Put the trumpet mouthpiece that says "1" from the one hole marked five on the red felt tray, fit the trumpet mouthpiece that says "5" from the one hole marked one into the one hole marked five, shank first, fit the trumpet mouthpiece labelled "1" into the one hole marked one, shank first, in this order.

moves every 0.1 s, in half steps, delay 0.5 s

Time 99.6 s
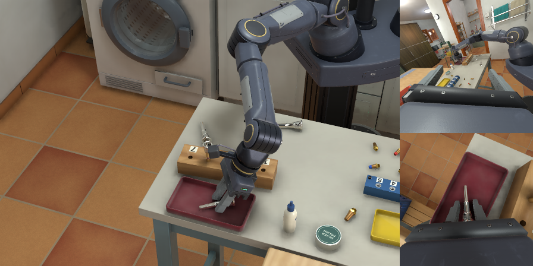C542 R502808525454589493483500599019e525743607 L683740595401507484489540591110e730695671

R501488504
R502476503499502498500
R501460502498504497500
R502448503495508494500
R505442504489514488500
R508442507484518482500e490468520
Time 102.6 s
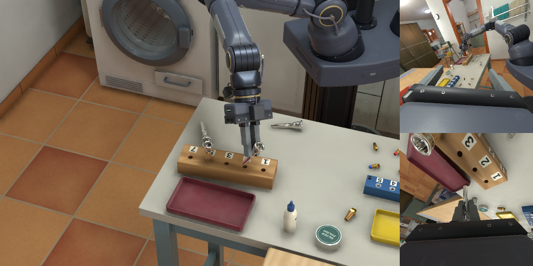C542 R524782540507579439585527545013e504729652 L683740595401507485489540591110e730696671

R514512512483522478500
R510512510485522479500
R508508507488516484500
R502504503490510490500
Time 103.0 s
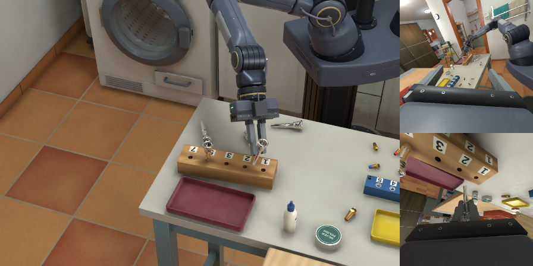C542 R529783543507568427595516525013e503729660 L683740595401507484489540591110e730696671

hold
R500500503499502498500
hold
hold
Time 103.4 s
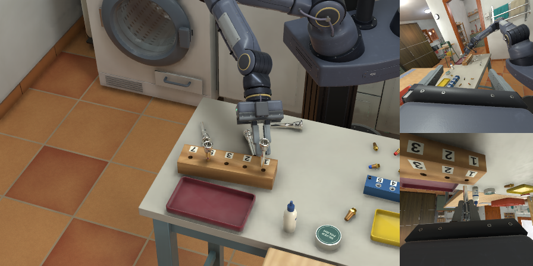C542 R531786545505557418600503508013e501733664 L683740595401507484489540591110e730696671

hold
hold
hold
R502500503
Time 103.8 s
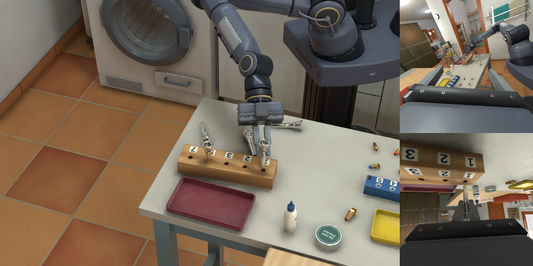C542 R531787545504555416600500505013e500740666 L683740595401507484489540591110e730696671

R504502505
R502506506
R501508504
R501508502
R501508502
R500508503
R500508503
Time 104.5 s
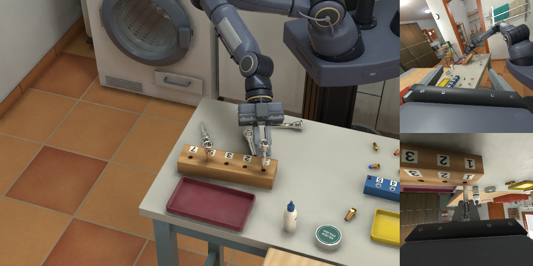C542 R532788546504555416600500505013e500741666 L683740595401507484489540591110e730696671

R501508502
R501508502
R501508502
R500508503
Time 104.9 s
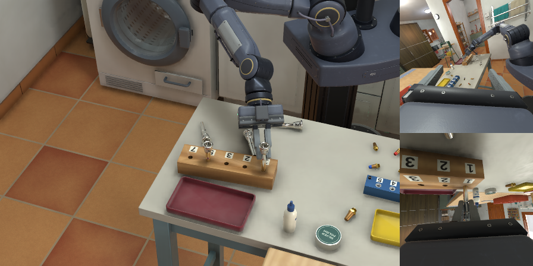C542 R531791546504555416600500505013e499744666 L683740595401507484489540591110e730696671

R501508504
R502508503
R501508502
R501508502
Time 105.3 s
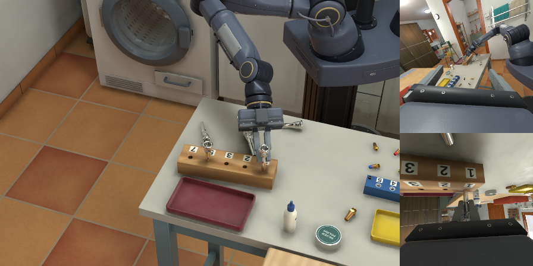C542 R531793546504555416600500505013e499745666 L683740595401507484489540591110e730696671

R500508503
R500506503
R501502502
R501500502
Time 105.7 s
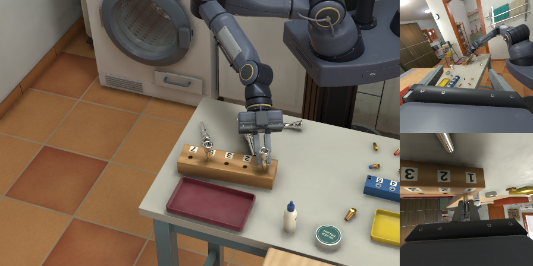C542 R532795546504555416600500505013e499748666 L683740595401507484489540591110e730696671

hold
hold
hold
R500498503500500500529
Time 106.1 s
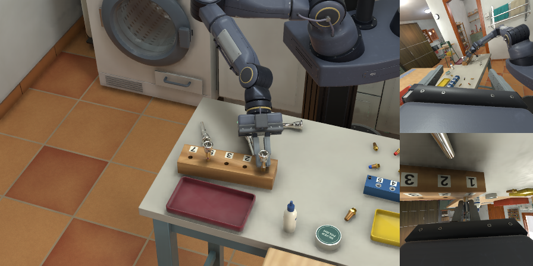C542 R532797546504555416600500505013e499750665 L683740595401507484489540591110e730696671

hold
hold
R501498502
hold
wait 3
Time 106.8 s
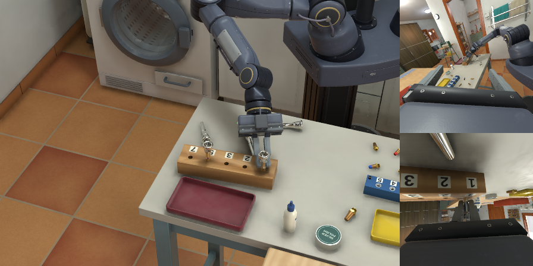C542 R531797546504555417600500505015e499750665 L683740595401507484489540591110e730696671

R500492510
R500486517
R499474528501500502500
R499464536503500500524
